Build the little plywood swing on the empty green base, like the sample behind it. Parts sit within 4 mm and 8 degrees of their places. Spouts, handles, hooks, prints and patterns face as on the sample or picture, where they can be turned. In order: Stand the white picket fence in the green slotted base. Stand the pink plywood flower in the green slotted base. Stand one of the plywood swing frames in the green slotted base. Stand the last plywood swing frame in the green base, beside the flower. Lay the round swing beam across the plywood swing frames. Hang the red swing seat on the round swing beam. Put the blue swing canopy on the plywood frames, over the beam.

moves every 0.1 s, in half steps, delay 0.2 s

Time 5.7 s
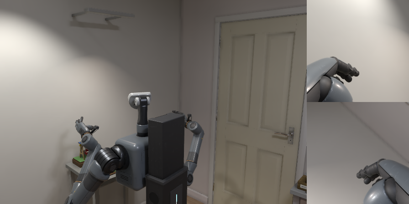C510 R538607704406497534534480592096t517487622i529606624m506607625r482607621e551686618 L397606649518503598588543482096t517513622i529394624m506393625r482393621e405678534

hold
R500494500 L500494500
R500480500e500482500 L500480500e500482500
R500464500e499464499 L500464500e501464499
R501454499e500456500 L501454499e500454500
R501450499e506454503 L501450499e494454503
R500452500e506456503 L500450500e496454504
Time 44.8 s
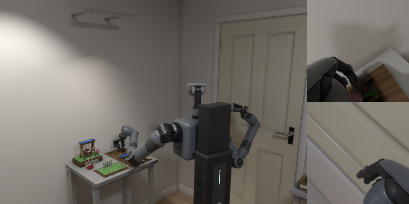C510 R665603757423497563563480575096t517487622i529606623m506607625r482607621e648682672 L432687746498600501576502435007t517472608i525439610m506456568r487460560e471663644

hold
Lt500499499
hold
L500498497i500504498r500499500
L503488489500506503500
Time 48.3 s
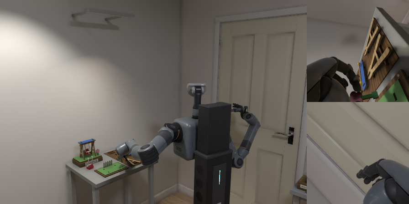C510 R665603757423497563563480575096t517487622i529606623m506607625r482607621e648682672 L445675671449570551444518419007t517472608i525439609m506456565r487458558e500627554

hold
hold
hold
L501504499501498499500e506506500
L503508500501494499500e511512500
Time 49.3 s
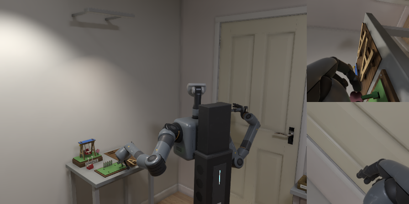C510 R665603757423497563563480575096t517487622i529606623m506607625r482607621e649682672 L446681669448568552442517420007t517472608i525439609m506456565r487458558e506636555

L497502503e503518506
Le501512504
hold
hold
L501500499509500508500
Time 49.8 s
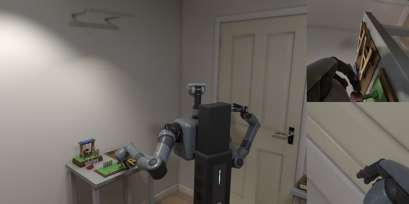C510 R665603757423497563563480575096t517487622i529606624m506607625r482607621e649682672 L445681669449568552442517420007t517472608i525439609m506456565r487458558e507640556

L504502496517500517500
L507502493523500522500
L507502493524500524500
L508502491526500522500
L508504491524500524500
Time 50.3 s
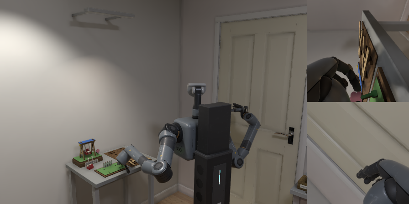C510 R665603757423497563563480575096t517487622i529606623m506607625r482607621e649682672 L446681668441554560440520423007t516472608i525439609m506456565r487458558e520649558

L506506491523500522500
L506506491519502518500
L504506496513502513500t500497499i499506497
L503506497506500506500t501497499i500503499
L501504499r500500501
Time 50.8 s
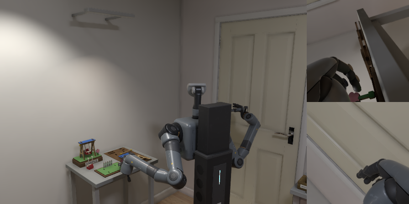C510 R665603757423497563563480575096t517487622i529606623m506607625r482607621e649682672 L448681667433528569435523427005t517471607i525442608m506456565r487458558e536662567

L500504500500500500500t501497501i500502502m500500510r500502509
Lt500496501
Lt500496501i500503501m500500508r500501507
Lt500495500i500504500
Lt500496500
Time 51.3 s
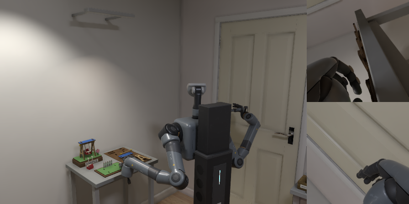C510 R665603757423497563563480575096t517487622i529606624m506607625r482607621e649682672 L448682667432525569435524428000t517466607i525446609m506456574r487460566e536662568

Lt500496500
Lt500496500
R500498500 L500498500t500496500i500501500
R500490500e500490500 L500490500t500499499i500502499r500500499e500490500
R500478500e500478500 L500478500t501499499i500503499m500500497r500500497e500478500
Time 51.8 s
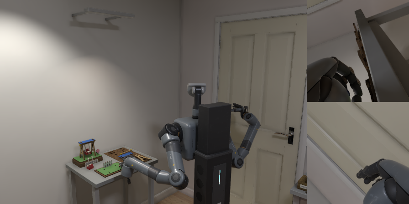C510 R665603757423497563563480575096t517487622i529606623m506607625r482607621e649682672 L448682667432526569435524428000t517460608i524449609m506456575r487460567e536662568

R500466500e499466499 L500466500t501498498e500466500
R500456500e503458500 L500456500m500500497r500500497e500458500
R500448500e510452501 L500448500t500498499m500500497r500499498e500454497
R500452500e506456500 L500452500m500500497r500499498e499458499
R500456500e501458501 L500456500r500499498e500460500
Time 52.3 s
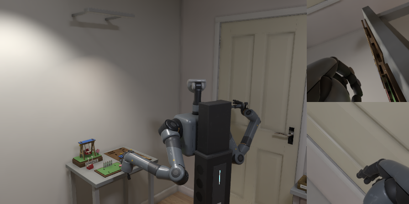C510 R665592757423497563562480575096t517487622i529606623m506607625r482607621e650672672 L448672667432526569435524428000t517461607i524450609m506456571r487460563e536653567

R500458500e500458500 L500458500e500460500
R500462500e497460500 L500460500e500460500
R500462500e497462500 L500462500e500460500
R500460500e500460500 L500460500e500460500
R500458500e500460500 L500460500e500460500
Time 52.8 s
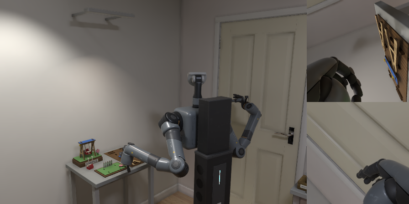C510 R665581757423497563563480575096t517487622i529606624m506607625r482607621e650661672 L448660667432526569435524428000t517461607i524450609m506456569r487459561e536642567

R500460500e497460500 L500462500e501460501
R500460500e497458500 L500460500e501458501
R500460500e499458499 L500458500e500458500
R500458500e500458500 L500458500e500458500
R500462500e497460500 L500462500e500460500
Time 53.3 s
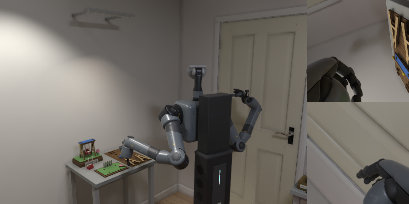C510 R665570757423497563563480575096t517487622i529606623m506607625r482607621e650649672 L448649667432526569435524428000t517461607i524450609m506456569r487459561e536630567

R500468500e490464499 L500468500e500462503
R500480500e489474497 L500480500e500474503
hold
hold
hold
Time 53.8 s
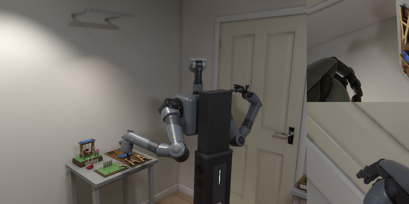C510 R665563757423497563563480575096t517487622i529606623m506607625r482607621e649642672 L448642667432526569435524428000t517461607i524450609m506456569r487459561e536622568

R500498500 L500498500
hold
L500502500497500497500t500499499i500501499
L500510500493496490500t500502500i500497500m500500502r500501502
L501518499488492480500t500507500i501491500m500500504r500501504
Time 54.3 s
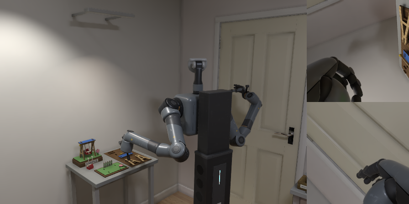C510 R665563757423497563563480575096t517487622i529606624m506607625r482607621e649642672 L448642667432526569435524428000t517461607i524450609m506456569r487459561e536622568

L503526500484492473500t500509501i501488500m500500505r500501505
L500528500483492472500t500507500m500500504
L500530500481492473500
L500530500480492472500i500499500e440448467
L500528503481492470500e433450474
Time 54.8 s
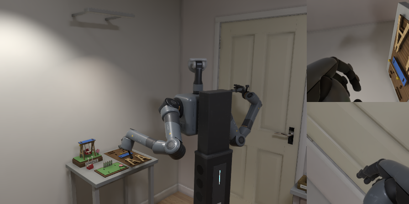C510 R665563757423497563563480575096t517487622i529606623m506607625r482607621e649642672 L448649666436548560445526420005t517469608i525438609m506456574r487460566e530616561

L500528503481490470500e438458484
L500530500481490470500e446468492
L500530500483492472500e455484500
L499530501483492472500
L497530503481490470500
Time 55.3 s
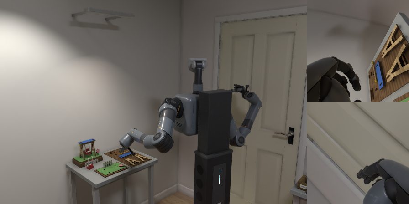C510 R665563757423497563563480575096t517487622i529606624m506607625r482607621e649642672 L449659666450575543460524411006t517470607i525438609m506456575r487460566e512604556

L499530501481490470500
L497532500480490472500
L497532500480492472500
L497532503483492472500
L497532503483492472500
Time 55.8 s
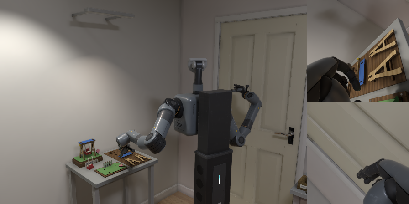C510 R665563757423497563563480575096t517487622i529606623m506607625r482607621e649642672 L449669665470592524473516405006t517470607i525438609m506456575r487460566e502607560

L497532503481492470500
L497532503481492470500
L499534501483492475500
L497536500487494479500
L497532500491496486500
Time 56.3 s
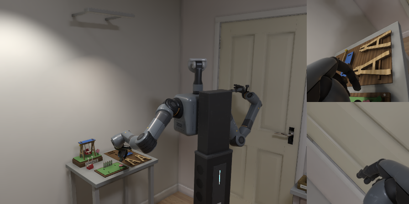C510 R665563757423497563563480575096t517487622i529606623m506607625r482607621e649642672 L449677665493599508483507402006t517470607i525438609m506456575r487460566e493608565

L500516500496498493500
hold
hold
L501510504500484500500
L503520508500470500500
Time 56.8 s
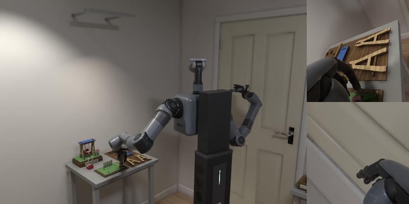C510 R665563757423497563563480575096t517487622i529606624m506607625r482607621e649642672 L449683665502600502486503401006t517470607i525438609m506456575r487460566e488610569

L504522504500478500500
L503520500
L500516500
L499512501
hold
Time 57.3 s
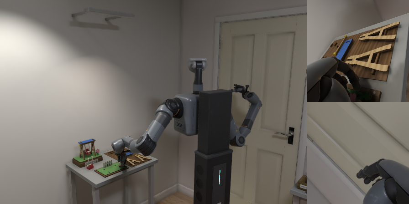C510 R665563757423497563563480575096t517487622i529606624m506607625r482607621e649642672 L450688666502600502501502400006t517470607i525438609m506456575r487460566e492614569

L500502500
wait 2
Lt501497500i500503500
Lt501495500i500505500
hold
L500500500t500497500i500505500
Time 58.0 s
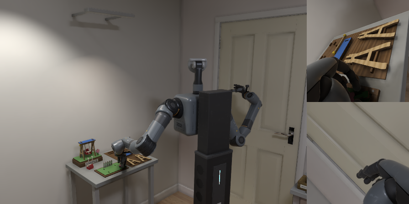C510 R665563757423497563563480575096t517487622i529606623m506607625r482607621e649642672 L450689666501600502500502400003t517468607i525440609m506456575r487460566e492614570

Lt500498500i500505500
L500502500t500498500i500505500
Lt500497500i500505500
Lt500496500
Lt500500499i500501499
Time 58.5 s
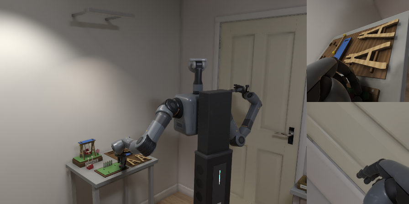C510 R665563757423497563563480575096t517487622i529606624m506607625r482607621e649642672 L450689666501600502500502400000t518464607i524447609m506456575r487460566e492614570

Lt501498498i500503497m500500498r500500499
Lt501497498m500500497r500500497
Li500504498
L500498500m500500497r500500497
L500492500m500500497r500500497
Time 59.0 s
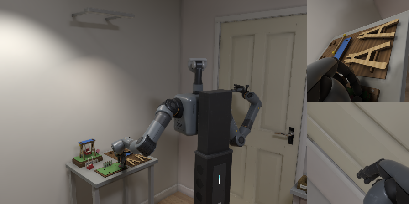C510 R665563757423497563563480575096t517487622i529606623m506607625r482607621e649642672 L450689666501600502500502400000t517464607i524448609m506456572r487460564e492614570

L500486500m500500497r500500497
L500482500i500503498m500500497r500500497
L501482499
L501482499m500500497r500499498
L500480500
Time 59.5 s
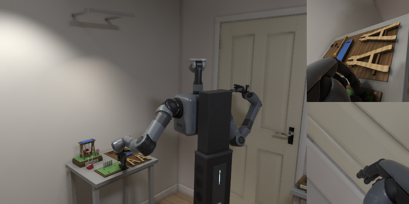C510 R665563757423497563563480575096t517487622i529606623m506607625r482607621e649642672 L450686666501600502500502400000t517464607i524448609m506456568r487460560e492613569

L499478501
L500480500t501496498m500499499r500499499
L500488500
hold
L500500500
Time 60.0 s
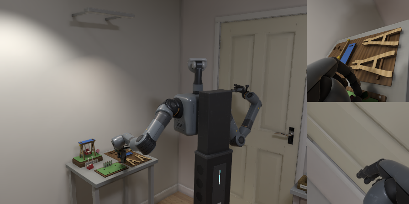C510 R665563757423497563563480575096t517487622i529606624m506607625r482607621e649642672 L450680666501600502500502400000t517464607i524448609m506456565r487458558e492611568

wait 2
R500504500 L500498500
R500514500e499512501 Le501510499
R500522500e501524501 Le501518496
R500528500e503530500 Le500522494
R500532500e503532500 Le499522493
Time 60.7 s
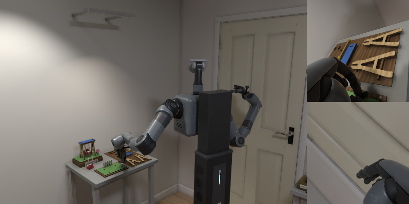C510 R665565757423497563562480575096t517487622i529606623m506607625r482607621e648643672 L450680666501600502501502400000t517464607i524448609m506455565r487458558e492612567

R500534500e501536501 Le499524493
R500534500e501536501 Le499524493
R500534500e500534500 Le497522494
R500530500e501530499 L500500500e499520496
R500522500e501522499 Le499516496
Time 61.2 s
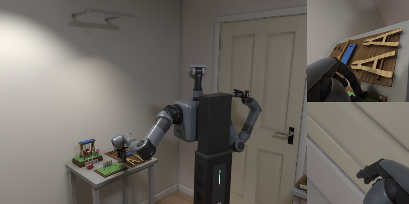C510 R665575757423497563563480575096t517487622i529606624m506607625r482607621e648654672 L450680666501600502501502400000t517464607i524448609m506455565r487458558e492619565

R500514500e500514500 L500502500
L500502500
hold
hold
L500500503499502501500
L497500520499504501500
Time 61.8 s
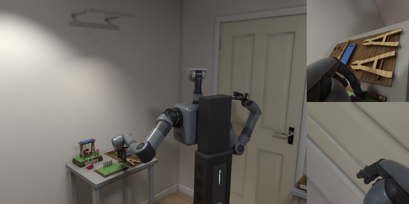C510 R665578757423497563563480575096t517487622i529606624m506607625r482607621e649657672 L450680666501600502500502400000t517464607i524448609m506455565r487458558e491622565

L493502541500508500500
L489504562500514500500
L488504578500518500500
L487502591500518500500
L487502596500520500500
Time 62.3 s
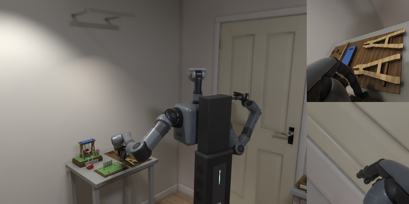C510 R665578757423497563563480575096t517487622i529606623m506607625r482607621e649657672 L448681677501600502492502400000t517464607i524448609m506455565r487458558e480624575

L487502599501520501500
L488502598503520500500
L490502599501522499500
L488502601500522500500
L487502599501520501500
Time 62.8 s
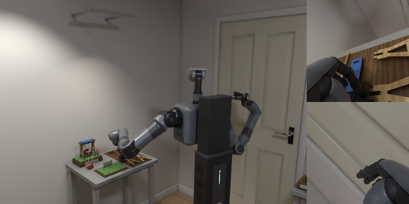C510 R665578757423497563563480575096t517487622i529606624m506607625r482607621e649657672 L444682703502600501473502404000t517464607i524448609m506455565r487458558e466629600

L487500599503520500500
L487500599503520500500
L488502598501520501500
L487504596501520501500
L487504593500518500500
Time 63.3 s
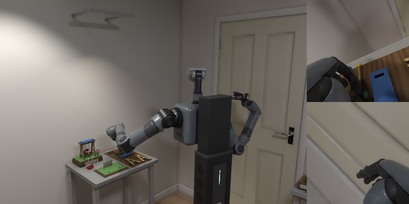C510 R665578757423497563563480575096t517487622i529606624m506607625r482607621e649657672 L441683727503600501456502410000t517464607i524448609m506455565r487458558e462631625

L489508579500516500500
L492514562501512501500
L495522534501506501500
L496524510
L497516500
